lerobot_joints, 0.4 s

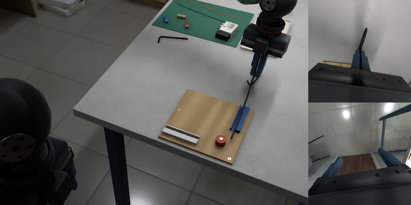R joints 105 57 -91 103 -80 98 -133, 763 -338 994, 0 0 -100, 0 100 0, 110. L joints 88 35 -85 63 94 -90 -74, 996 289 832, -4 -14 -99, 98 -22 0, 3. Torso joints 496. Camera 992 -523 1482, -24 66 -71, 94 34 0
{"right_j1.pos": 104.7, "right_j2.pos": 56.5, "right_j3.pos": -91.3, "right_j4.pos": 103.0, "right_j5.pos": -80.0, "right_j6.pos": 98.5, "right_j7.pos": -132.9, "right_grip.pos": 100, "left_j1.pos": 87.8, "left_j2.pos": 34.9, "left_j3.pos": -85.2, "left_j4.pos": 63.3, "left_j5.pos": 94.3, "left_j6.pos": -89.9, "left_j7.pos": -74.3, "left_grip.pos": 3, "t1.pos": 495.8}

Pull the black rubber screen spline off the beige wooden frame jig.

{"right_j1.pos": 104.7, "right_j2.pos": 56.5, "right_j3.pos": -91.3, "right_j4.pos": 103.0, "right_j5.pos": -80.0, "right_j6.pos": 98.5, "right_j7.pos": -132.9, "right_grip.pos": 100, "left_j1.pos": 85.7, "left_j2.pos": 34.8, "left_j3.pos": -85.0, "left_j4.pos": 63.2, "left_j5.pos": 93.1, "left_j6.pos": -88.3, "left_j7.pos": -76.9, "left_grip.pos": 0, "t1.pos": 495.9}
